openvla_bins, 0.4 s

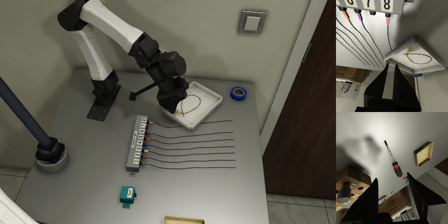R -116 394 759, 43 46 78, 33 -88 34, 75. L 15 -10 1179, 50 65 57, 19 -72 66, 18. Camera 948, 3 -67 -74

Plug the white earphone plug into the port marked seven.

128 128 128 128 128 128 255 93 178 82 130 115 123 60
